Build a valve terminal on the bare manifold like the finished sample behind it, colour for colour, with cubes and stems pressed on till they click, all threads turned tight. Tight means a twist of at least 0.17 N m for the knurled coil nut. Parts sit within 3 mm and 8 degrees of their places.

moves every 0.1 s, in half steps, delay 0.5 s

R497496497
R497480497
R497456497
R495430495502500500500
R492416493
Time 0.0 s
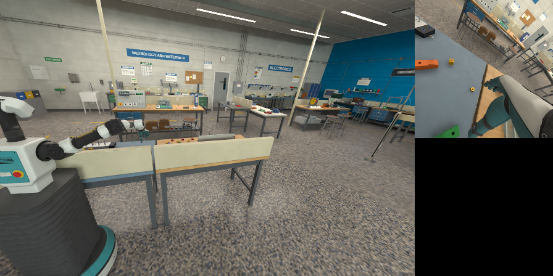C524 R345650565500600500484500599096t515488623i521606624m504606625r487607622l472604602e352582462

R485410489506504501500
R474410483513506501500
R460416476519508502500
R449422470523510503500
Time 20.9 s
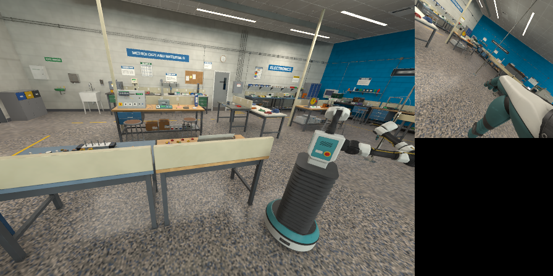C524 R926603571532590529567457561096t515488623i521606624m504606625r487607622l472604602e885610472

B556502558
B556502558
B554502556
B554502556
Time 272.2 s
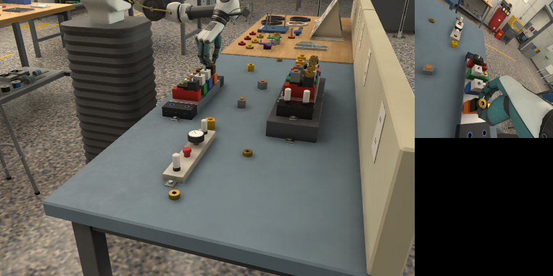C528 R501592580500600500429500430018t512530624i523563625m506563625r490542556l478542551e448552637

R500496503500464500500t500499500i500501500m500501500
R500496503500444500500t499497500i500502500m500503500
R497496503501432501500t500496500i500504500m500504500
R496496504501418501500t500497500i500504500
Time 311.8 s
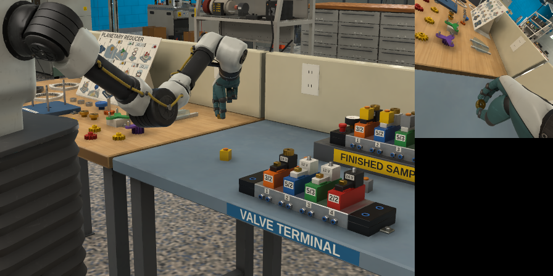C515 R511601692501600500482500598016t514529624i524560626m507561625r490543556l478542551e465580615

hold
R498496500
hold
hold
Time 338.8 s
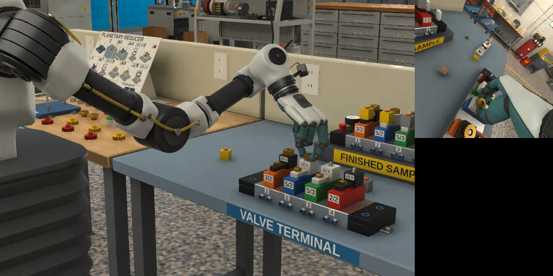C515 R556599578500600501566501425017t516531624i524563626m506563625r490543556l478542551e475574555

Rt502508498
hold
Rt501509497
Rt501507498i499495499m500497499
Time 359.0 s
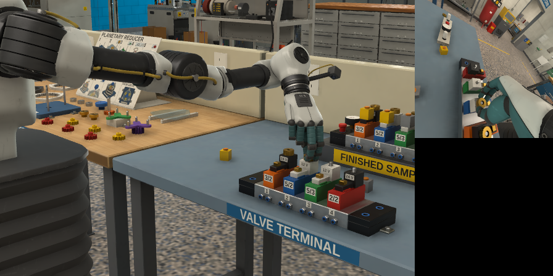C515 R557600579500600500517500401017t515532624i524563625m505563625r490542556l478541551e484550562

hold
R494494499500494500500t501514496i498492498m500493498
R494494499500486500500t500506498i499497499m500497499
R494494499500470500500t500499500i500501500m500501500
R494494499500454498500t500497500i500502500m500503500
R494494499500444498500t499496500i500503500m500504500
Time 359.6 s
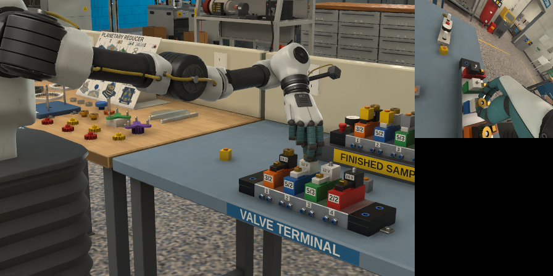C515 R557600579500600500517500401017t516531624i524563625m505563625r490542556l478541551e483551562

R496496499500438500500
R498498500500424500500
R498498500500408500500
R496498499498396500500t500499500r500499502l500499502
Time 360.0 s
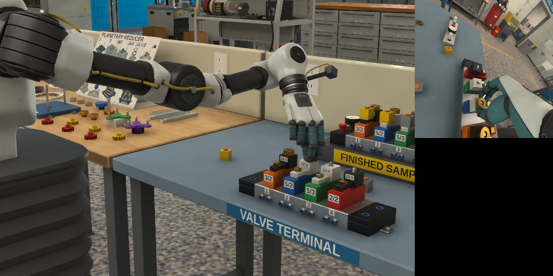C515 R557599579500600500527500404019t516531624i524565625m505564625r490542556l478541551e481558560

R496496499499394498500r500499504l500499503
R496496499500406498500t500499500i500501500m501501500
R496494499500424500500t500499500r500499506l501499505
R496494499500452500500
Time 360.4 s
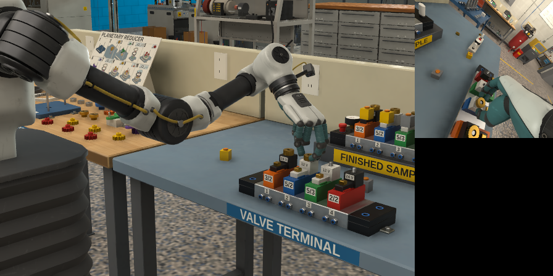C515 R556599579500600501567501426026t515527624i524568625m505568625r490542556l478541551e475575555

Rr500499505l501499504
Rr500500502l500500502
Rr500500502
Rr500500501l500500501
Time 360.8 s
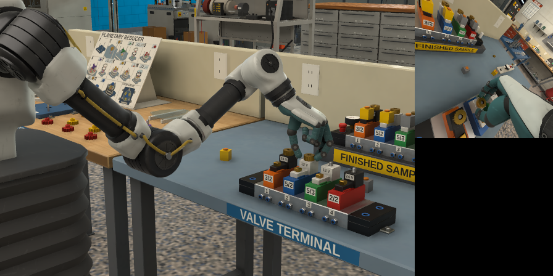C515 R556599578500600500599500488027t515526624i524568625m506568625r490541559l478540554e471588544

hold
hold
R500498500
hold
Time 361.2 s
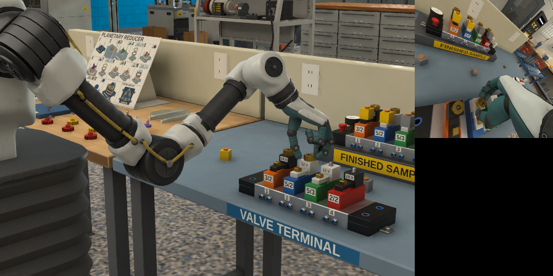C515 R556599578500600500600500509028t515526624i524569625m506569625r490540565l479539559e472589540

R498498500
hold
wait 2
Rt500503501i500495500m500495500
hold
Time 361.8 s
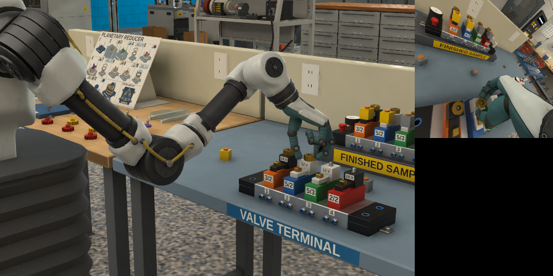C515 R556599578500600500600500509028t515526624i524569625m506569625r490540566l479539560e472589540

R498496501t500504500i500495500m500495500
Rt500502500i500499500m500499500
Rt500507498i499496499m500497498r500500499l500500499
Rt501514496i499493498m500493497r500500497l501500497
Rt502519494i498490497m499490496
Rt502517494r500500497l501501497
Rt502518494i498490497m500490496r500500497
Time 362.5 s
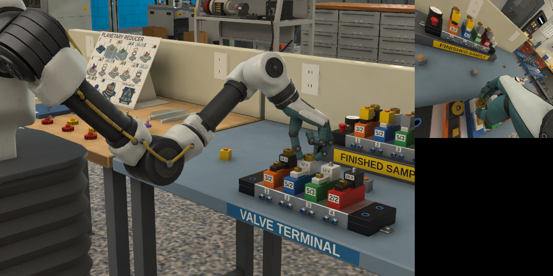C515 R556599578500600500600500509021t515528625i524565626m506565626r490540566l479539560e472589540

Rr500500497l500500498
R496496499500486500500r500500497l500500498
R496496499500456500500r500500497l500500498
R496496499500432500500
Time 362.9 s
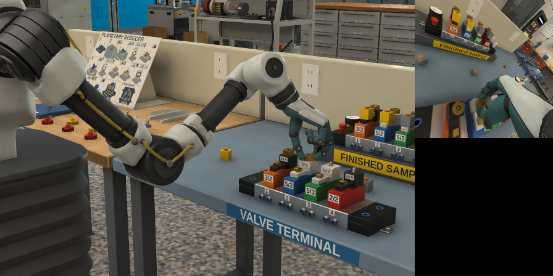C515 R556600578500600500600500509017t515531624i524563625m506564625r490540563l479539557e472589540

R496496499500422500500r500501498l500501498
R496494499500436500500
R496494501500466500500
R496496501500510500500t500517494r499501499l500501499
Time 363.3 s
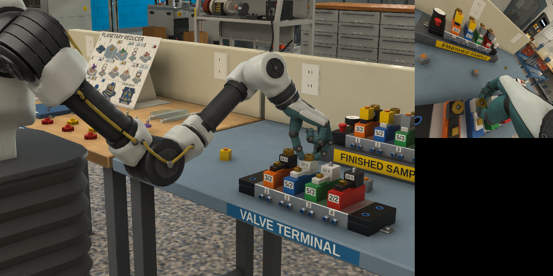C515 R556600578500600500599500516017t516532624i523564625m507564625r490540560l479540554e472590539

R496496501500562500500
R496496501500598500500
R495496503500614500500r500501499
R498496501500616500500
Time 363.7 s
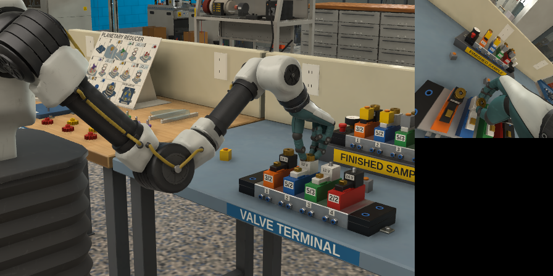C515 R556600578500600500581500559017t516531624i523564625m507563625r490541558l478541552e477590529

R498496501498618500500
R498496501498614500500
R496496499498608500500
R496496499498598500500
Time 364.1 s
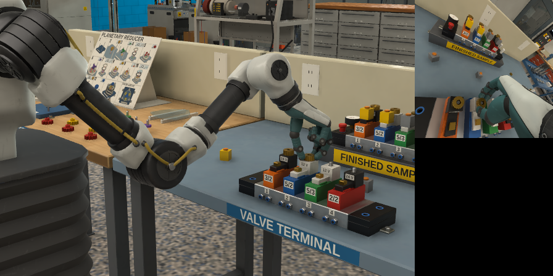C515 R556600578500600500598500517017t515532624i524564625m507564625r490542557l478542551e473590536

R496494499498576500500
R496494499500558500500t506517495m499489496r500501499
R496494499500548500500
R496494499500546500500
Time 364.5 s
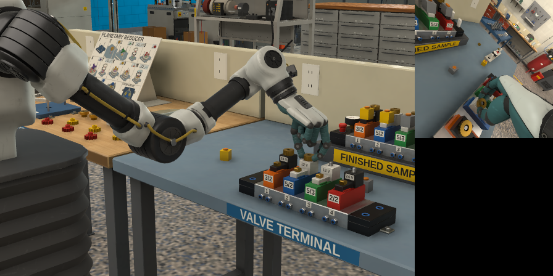C515 R557600579500600501580501440017t513531624i524563625m507565625r490542556l478542551e472581551

R496494499500542500500t507518494
R494494499502526500500
R494494499
R494494499500502500500
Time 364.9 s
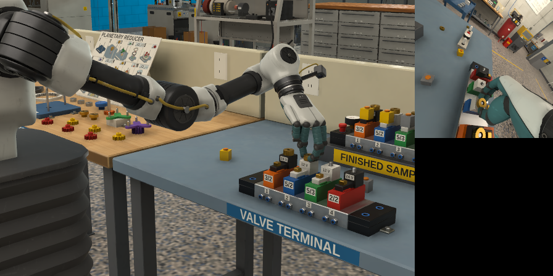C515 R557600579500600500540500408017t512531624i524562625m507564625r490543556l478542551e479566558

hold
hold
Rt507517494m499491496
R496496499500494500500t504508498i499496499m500495499
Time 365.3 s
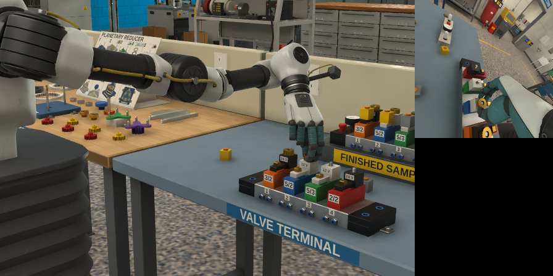C515 R557600579500600500517500402017t513531624i524562625m507564625r490543556l478542551e483552561

R496496499500486500500t500499500i500501500m501500500
R494496499500470498500t500498500i500502500m500502500
R496496499500456498500t499496500i500504500m500504500
R496496499500448500500m500504500
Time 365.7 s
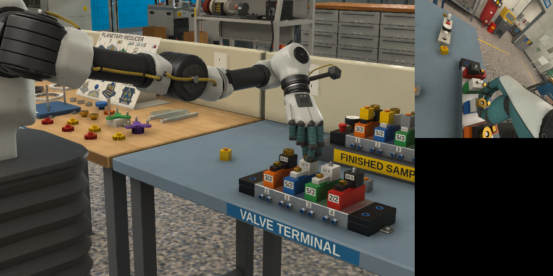C515 R557600579500600500517500401017t513531624i524562625m506563625r490543556l478542551e484551561

R496496499500442500500
R496498499500424500500t501498500i500502500r500499502l500499501
R496498499500408500500r500498506l501498505
R497496497500398500500t502499501r500499505l500499504
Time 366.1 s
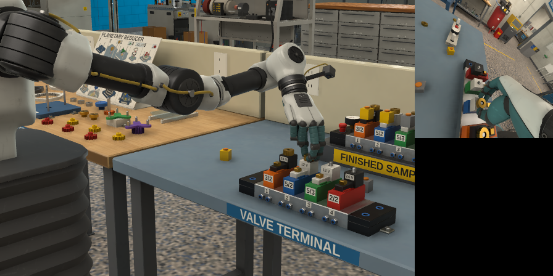C515 R557600579500600500532500405021t513529624i524565625m507565625r490543556l478542551e482558560

R496496499500392498500r500499503l500499503
R496496499499392498500r500498504l500500502
R496494499499392498500
R496494499500392500500l501500502
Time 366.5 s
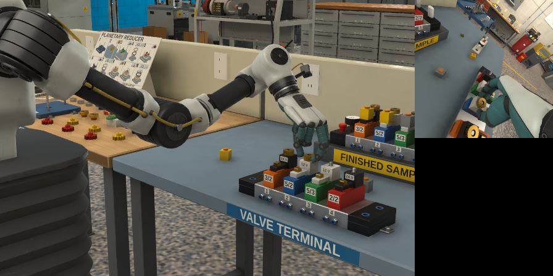C515 R556600579500600500572501431027t513526624i524568625m507569626r490542557l478541552e475574555

R496496499500392500500r500500502
R498496500500392500500r500501501l500500502
R498496500500394500500r500501501
R498494500502408500500
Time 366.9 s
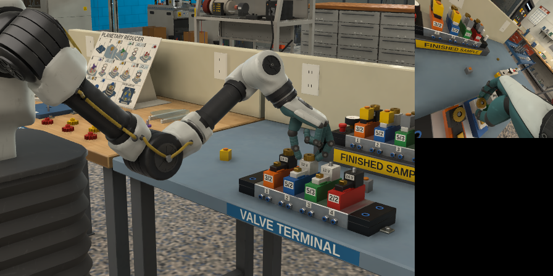C515 R556600578500600500600500490028t515525625i524569625m507569626r490540562l478540556e471588543

R499496498501430502500
R498496500501460502500l501499501
hold
R496496499500498500500
